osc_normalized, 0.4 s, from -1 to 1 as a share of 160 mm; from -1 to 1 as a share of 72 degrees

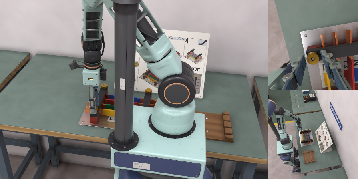R 234 312 87, 0 0 -100, 99 10 0, 40. Base. Camera -785 10 860, 83 12 -55, 16 -99 3

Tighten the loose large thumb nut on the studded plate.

[-0.002, -0.004, 0.157, 0.000, 0.000, 0.002, 0.41, 0.000, 0.000, 0.000]
